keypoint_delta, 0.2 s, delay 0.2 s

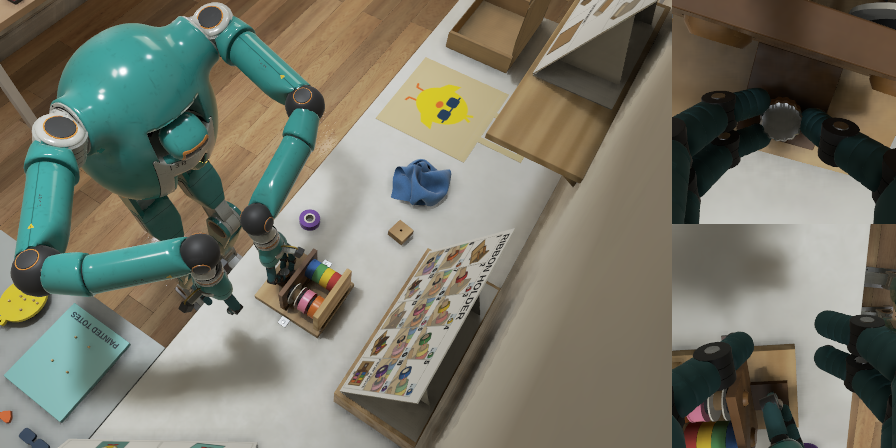R -229 1108 455, 0 100 0, -83 0 56, 36, tips 0 -27 146, 12 26 146, -12 26 146. L -106 1247 598, 20 98 -7, -33 0 -94, 16, tips 0 17 144, 12 -16 146, -12 -15 145. Base. Camera 1298, 2 86 51, 100 -2 0

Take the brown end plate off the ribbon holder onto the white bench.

R500500500504499498497499503t500500500i500501501m500501501 L500486501504500515494501487t500487495i500510497m500509497 B500500500
